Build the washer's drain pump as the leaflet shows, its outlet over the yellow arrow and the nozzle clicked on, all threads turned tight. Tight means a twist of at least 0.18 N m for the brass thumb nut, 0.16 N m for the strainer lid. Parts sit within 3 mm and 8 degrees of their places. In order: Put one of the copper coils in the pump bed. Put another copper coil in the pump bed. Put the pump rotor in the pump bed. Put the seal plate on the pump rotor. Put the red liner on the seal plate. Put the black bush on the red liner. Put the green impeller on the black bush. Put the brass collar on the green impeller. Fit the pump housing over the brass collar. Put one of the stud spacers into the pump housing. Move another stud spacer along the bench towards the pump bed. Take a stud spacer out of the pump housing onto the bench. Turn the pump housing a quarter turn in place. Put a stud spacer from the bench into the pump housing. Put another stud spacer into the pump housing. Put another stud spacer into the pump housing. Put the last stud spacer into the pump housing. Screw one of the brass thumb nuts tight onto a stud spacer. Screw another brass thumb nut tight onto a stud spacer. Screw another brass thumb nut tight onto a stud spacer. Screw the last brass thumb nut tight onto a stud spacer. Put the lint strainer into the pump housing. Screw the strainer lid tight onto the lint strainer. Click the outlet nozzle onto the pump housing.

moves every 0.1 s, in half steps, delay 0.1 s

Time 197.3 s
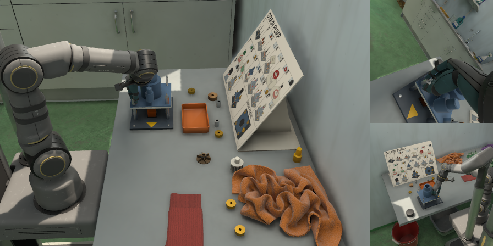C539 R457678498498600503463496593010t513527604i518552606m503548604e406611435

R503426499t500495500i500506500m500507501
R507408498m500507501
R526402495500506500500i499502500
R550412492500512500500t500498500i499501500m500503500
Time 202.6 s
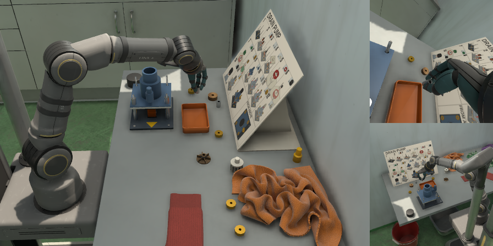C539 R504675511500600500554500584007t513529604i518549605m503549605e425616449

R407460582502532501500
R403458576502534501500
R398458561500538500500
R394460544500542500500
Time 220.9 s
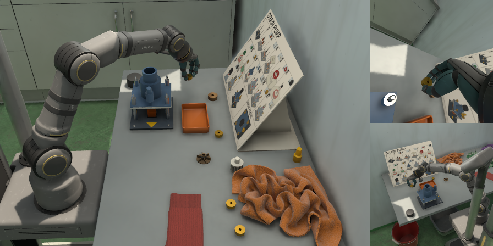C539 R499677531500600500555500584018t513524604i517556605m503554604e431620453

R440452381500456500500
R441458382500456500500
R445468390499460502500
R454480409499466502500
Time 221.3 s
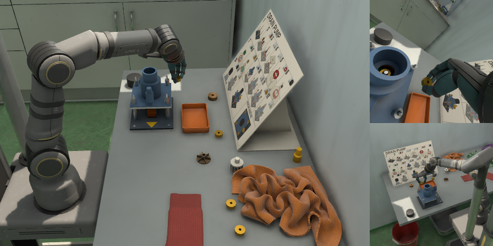C539 R489668512501600500532499595018t513524604i517556605m503554604e419613442

R469494436499474502500
R482506463499482502500
R494512483499490502500
R498514493
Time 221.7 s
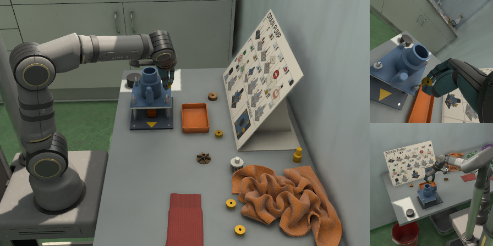C539 R482666500501600501516499599018t513524604i517556605m503554604e412612438

R501510498
R501506498
hold
hold
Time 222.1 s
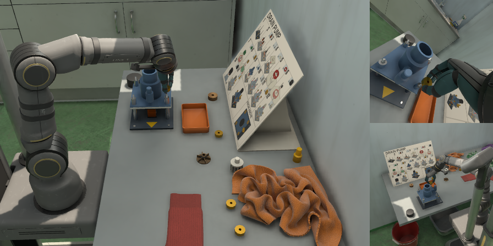C539 R482668499500600500514500599018t513524604i517556605m503554604e412612438

hold
R503502499501500503500
R503506499502500505500
R503508499502500505500
R503508499502500505500
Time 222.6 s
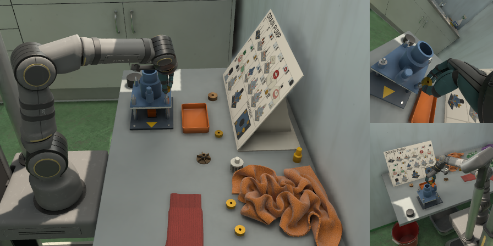C539 R482669499499600500514500599018t513524604i517556605m503554604e413612438

R501508498
R501510498
R501512498
R501514498
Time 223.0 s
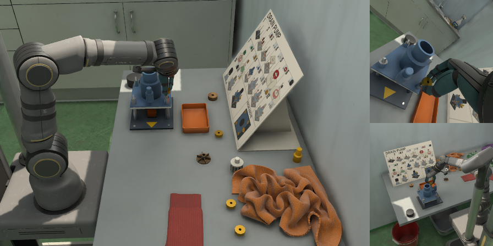C539 R482670499497600501514499599018t513524604i517556605m503554604e414612438

R501516498
R501514498500506500500
R500510500499534497500
R497506501497566497500
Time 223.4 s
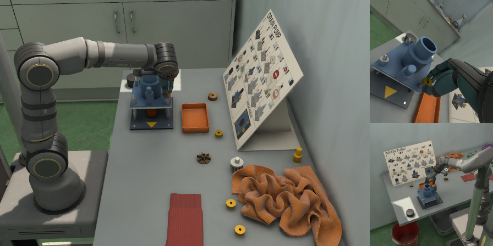C539 R482673499496600501515499599018t513524604i517556605m503554604e414612438

R497504501497592497500
R499504502497596497500t502507499i500494499
R499504502500570496500t501502500i500498500m500499500
R499502502499538497500t501500500i500501500m500501500
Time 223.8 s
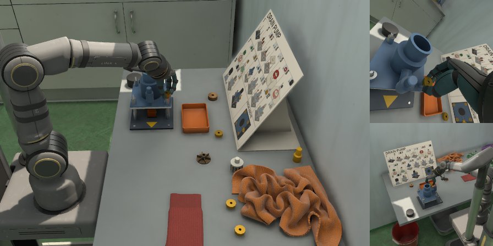C539 R482674499498600500555500583018t511524604i517555605m503554604e405612437

Rt501499500i500502500
Rt501499500i500503500m500502500
Rm500502500
hold
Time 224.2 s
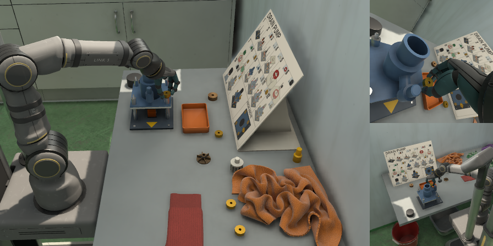C539 R482674500500600500568500573022t511521604i518557605m503555604e402612437

Rt501500500
Rt502500499
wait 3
R507502498
R510502502
R506502511
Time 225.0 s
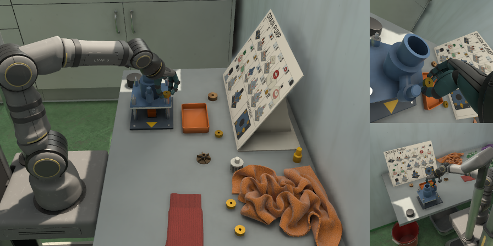C539 R482674500500600500568500573024t513520604i518558605m503556604e402612437

R501500524
R505500536t500503500
R516500541t501506500
R532502534t501509500
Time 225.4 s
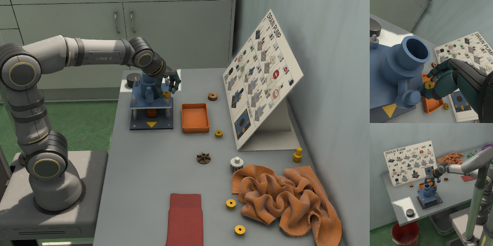C539 R482674503500600500568500573030t512514604i518558605m503556604e404612437

R541502521t499512499
R544500502t496512499
R539500483t494508499
R521500470t495503499
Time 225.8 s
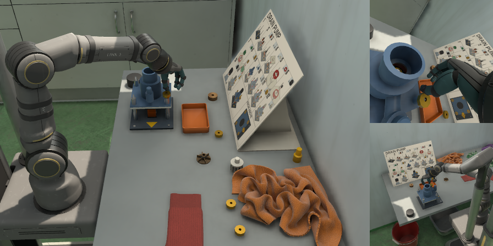C539 R487675507499600500569501573021t516524604i518558605m503557604e411612439

R505500461t499496500m500501500
R486498460t501494501m500502501
R473498466
R463500479t501495501
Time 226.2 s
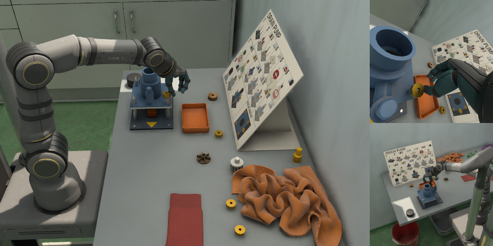C539 R489674502500600500568500573021t511524604i518558605m503557605e409612439

R461500495
R468500515t503496500
R479500531t504497500
R497500540t506499500
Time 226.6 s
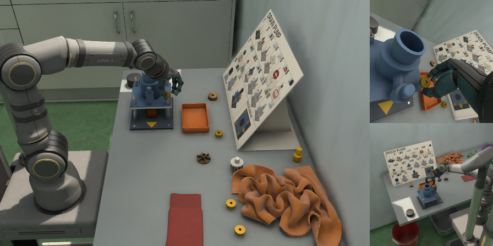C539 R484674500500600500568500573027t509519604i518558605m503558605e403612437

R514500540t506503500
R530500533t505507500
R541500523t502510499
R542500504t498511499
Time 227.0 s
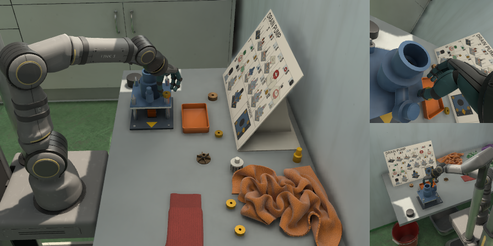C539 R484675506499600500568501573034t517512605i518558605m503558605e407612439

R538500485t495510499
R523500468t493506499
R507500462t493502500
R487500463t497497500
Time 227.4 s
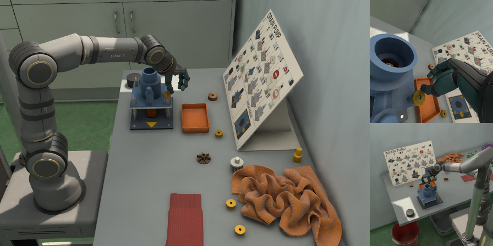C539 R490675505500600500568500573022t515524604i518558605m503558605e412612439

R473500466t499495501
R463500479t500495501
R461500495t502493501
R466500515t503494501
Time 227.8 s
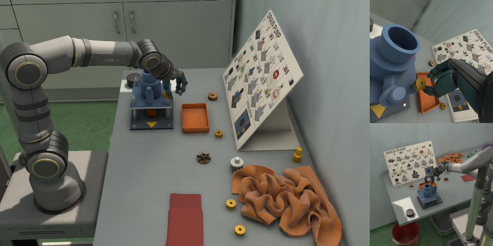C539 R487675499500600500568500573022t510524604i518558605m503558605e406612438

R478500528
R496500537t505499500
R514500540t506502500
R531500536t505506500
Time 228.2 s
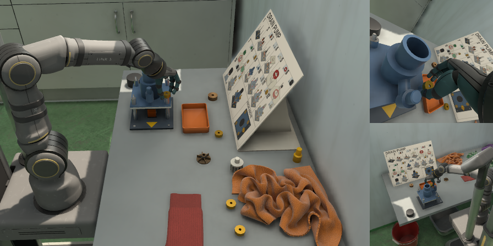C539 R482675502500600500568500573032t511513605i518558605m503558605e404612438

R540500524t503510499
R543498504t498512499
R538498485t495510499
R523500468t493506499
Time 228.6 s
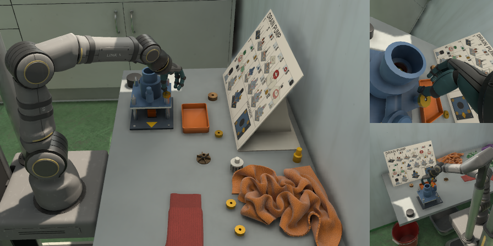C539 R487675507500600500568500573027t520519605i518558605m503558605e411612439

R507502462t493502500
R487500463t497498500
R473500466t498495501
R463500479t500495501
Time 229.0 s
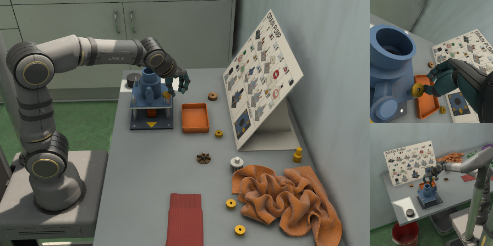C539 R489675502500600500568500573020t512525604i518558605m503558605e409612439

R461500491t501493501
R468500498t503494501
R479498498t504496501
R491498496500500500500t504499500
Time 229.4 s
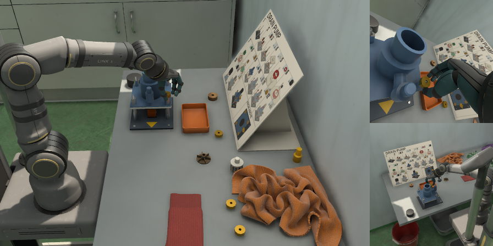C539 R483675499500600500568500573027t510519604i518558605m503558605e403612437

Rt501501500
hold
Rt499502500
hold
hold
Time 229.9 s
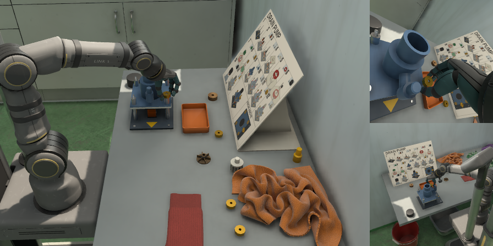C539 R482675499500600500568500573026t513520605i518558605m503558605e401612437

R506500500
R509500504
R506500517
R499500530
R503498540
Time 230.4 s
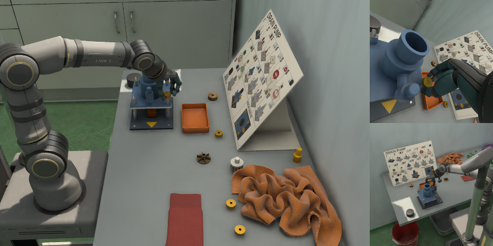C539 R483675500500600500568500573027t512519605i518558605m503558605e403612437

R515500545t503504499
R533500537t503509499
R544500524t501513498
R549500500t497514498
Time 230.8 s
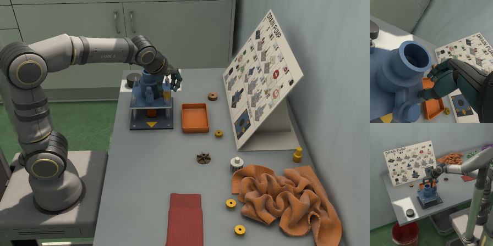C539 R484675506500600500568501573035t516511605i518558605m503558605e408612439

R545500479t495510498
R528500462t497503500
R510498454t499497501
R487500456t500495501
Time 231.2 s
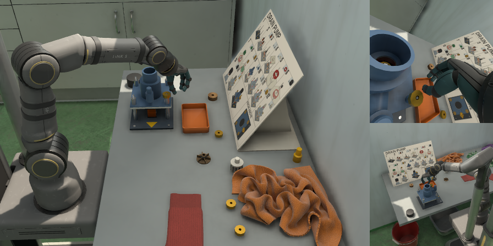C539 R491675505500600500568500573021t513525603i518558605m503558605e413612440

R472500463
R461500480
R456500498
R462500519
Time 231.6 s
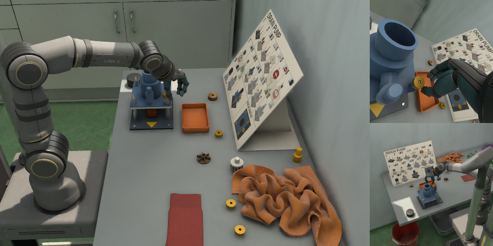C539 R488675499500600500568500573025t513521604i518558605m503558605e406612438

R474500533
R493500545
R512500546t504504500
R532500539t505508500
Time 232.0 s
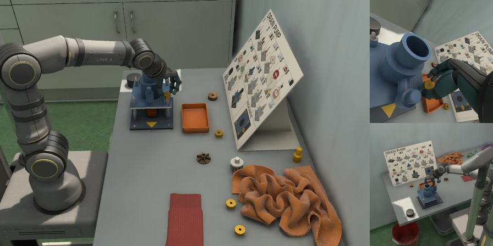C539 R483675502500600500568500573033t510513605i518558605m503558605e404612438

R547500523t502513499
R551500501t498513499
R545500479t495509498
R527500464t496503499
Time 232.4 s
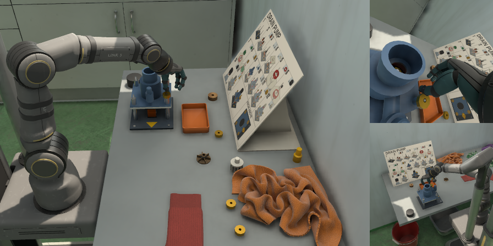C539 R488675507500600500568500573024t517522605i518558605m503558605e412612440

R510498454t498498500
R489498457t499495501
R474498464
R461500480
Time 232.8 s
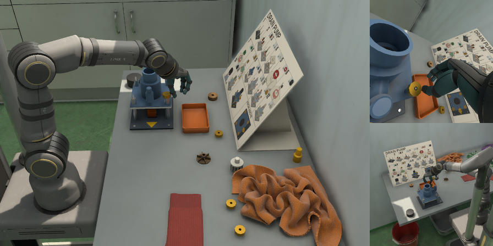C539 R491675501500600500568500573023t513522604i518558605m503558605e410612439

R457500496
R462500502
R476500501
R487500499
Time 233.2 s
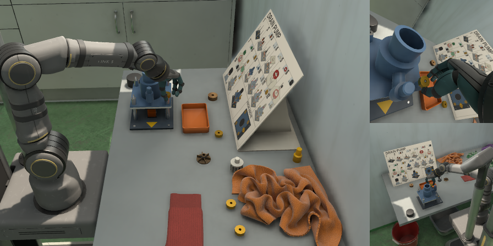C539 R484675499500600500568500573026t511519605i518558605m503558605e403612438

hold
hold
hold
R500498500500468500500
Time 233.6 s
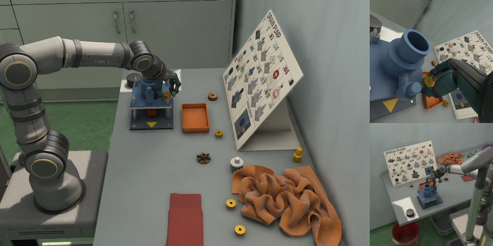C539 R482675499500600500568500573026t512520605i518558605m503558605e401612438

R499496502500438500500
R499496502500414500500
R500496500500410500500t500504500i500497500m500497500
R500496500502432501500t500507500i500494500m500495500
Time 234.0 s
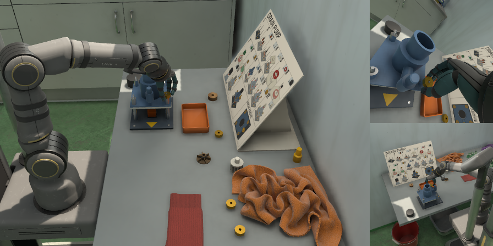C539 R482675499500600499540501592026t512520605i518558605m503558605e406612438

R501498498502458501500m500495500
R501498498502478501500t500505499i500497499m500500499
R501500498500494500500t501515495i500492497m500498498
R503500499500534500500t502523491i499487495m501495497
